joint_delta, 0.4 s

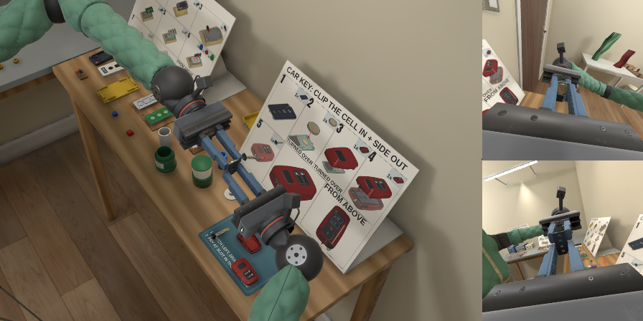R joints 44 47 -32 106 152 -60 115, 718 -169 272, -17 97 18, 98 18 -4, 22. L joints 91 36 -85 114 99 -15 175, 716 -151 298, 17 -97 -18, -98 -18 4, 20. Torso joints 545. Base. Camera 423 -793 1116, 29 58 -76, 90 -43 1

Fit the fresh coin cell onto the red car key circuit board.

R501499499500499499500479 L498500501500499503495513 B500500500
